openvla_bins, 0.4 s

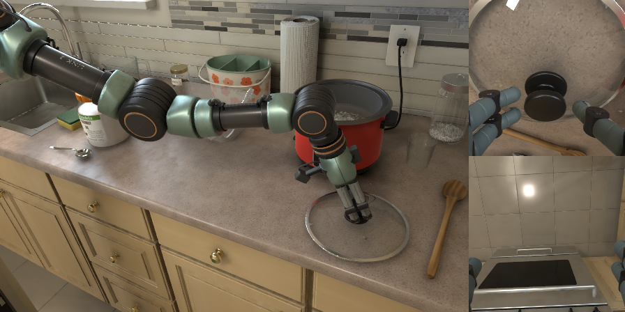R -155 372 230, 9 82 56, 49 -53 69, 126, tips 0 -75 146, 12 74 147, -12 74 147. L 246 95 748, 47 74 49, 2 -56 82, 51, tips 0 34 145, 12 -34 146, -12 -34 147. Camera 580, -9 -82 -56

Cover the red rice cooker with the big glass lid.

128 128 128 128 128 128 255 128 128 128 128 128 128 128 128 128 128 130 129 128 128 128 102 128 132 128 128 126 128 128 126 128
